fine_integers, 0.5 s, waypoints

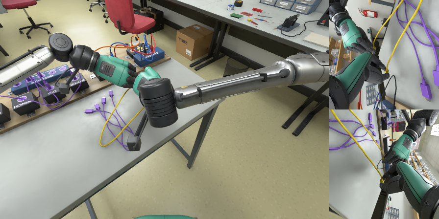R 492 19 80, 58 -40 -71, 61 79 5, 0, tips 14 36 124, 16 58 126, 7 45 64, -10 43 56, -22 42 51. L 564 106 56, 54 -43 -72, 59 81 -3, 1, tips 16 -36 125, 16 -57 127, 7 -45 64, -10 -42 56, -22 -42 51. Base. Head 0 40. Camera 163 0 398, 64 0 -77, 0 -100 0
49173,1921,8018,7964,22328,-2574,25,1357,3630,12447,1639,5788,12620,672,4521,6362,-1020,4315,5616,-2184,4156,5093,56408,10594,5635,7345,22894,-3333,60,1645,-3560,12499,1629,-5708,12661,651,-4532,6359,-993,-4247,5603,-2183,-4172,5109,0,0,0,5,6967

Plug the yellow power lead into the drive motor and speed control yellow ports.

48952,2053,8578,8114,22692,-2424,0,1524,4715,12095,1713,4774,12296,660,4464,6321,-1046,4292,5579,-2145,4146,5120,56114,10806,6427,7487,23224,-3430,0,1646,-4660,12199,1808,-4505,12308,650,-4528,6365,-1009,-4200,5648,-2115,-4076,5166,-6,1,1,31,6955
